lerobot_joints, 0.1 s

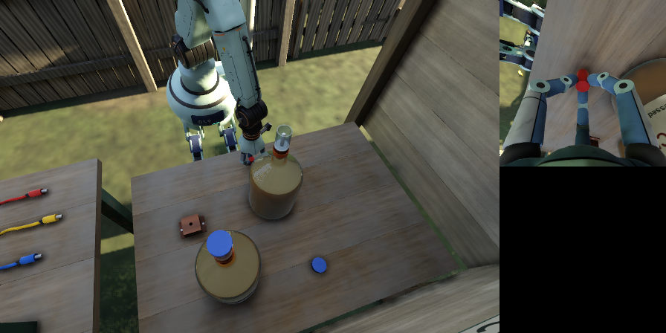R joints -21 20 130 -11 19 28, 317 132 731, 1 1 -100, 100 5 1, 18, tips 0 -17 146, 15 8 146, -14 8 146. Torso joints 148. Base. Camera 803 4 1497, -51 13 -85, 24 97 0
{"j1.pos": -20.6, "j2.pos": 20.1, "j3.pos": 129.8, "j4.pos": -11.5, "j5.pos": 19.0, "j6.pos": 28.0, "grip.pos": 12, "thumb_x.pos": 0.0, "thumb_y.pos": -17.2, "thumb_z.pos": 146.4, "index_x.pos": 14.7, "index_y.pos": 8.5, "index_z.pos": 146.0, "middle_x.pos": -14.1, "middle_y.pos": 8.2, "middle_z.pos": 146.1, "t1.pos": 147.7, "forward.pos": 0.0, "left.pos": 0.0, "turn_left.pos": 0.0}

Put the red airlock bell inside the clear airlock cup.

{"j1.pos": -20.9, "j2.pos": 15.1, "j3.pos": 129.7, "j4.pos": -9.3, "j5.pos": 24.1, "j6.pos": 26.0, "grip.pos": 2, "thumb_x.pos": 0.0, "thumb_y.pos": -14.4, "thumb_z.pos": 144.7, "index_x.pos": 10.9, "index_y.pos": 6.2, "index_z.pos": 143.4, "middle_x.pos": -10.2, "middle_y.pos": 5.8, "middle_z.pos": 143.6, "t1.pos": 147.7, "forward.pos": 0.0, "left.pos": 0.0, "turn_left.pos": 0.0}
